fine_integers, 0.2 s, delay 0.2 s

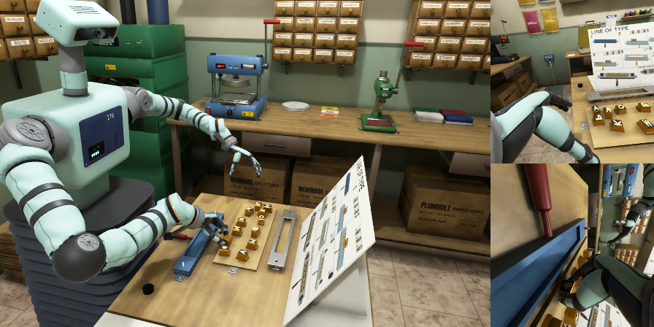R 446 4 21, 67 -1 -74, 3 100 1, 9, tips 13 25 104, 13 56 105, 6 36 59. L 434 279 106, 19 -59 -79, -95 -31 0, 81, tips 13 10 103, 18 -89 104, 3 -90 105. Base. Camera 705 -784 631, -23 89 -40, 97 25 1
44596,438,2080,346,24068,-46,886,1303,2455,10414,1274,5560,10512,561,3642,5912,43377,27916,10596,21467,-15624,7368,8060,1269,1033,10331,1780,-8910,10423,346,-8961,10523,0,0,0

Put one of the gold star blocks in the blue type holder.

44459,466,5363,559,24153,-118,0,1382,4028,9879,1556,3950,10009,563,3646,5512,43361,27906,10603,21473,-15631,7363,8060,1267,1025,10334,1784,-8896,10429,340,-8944,10527,15,8,3
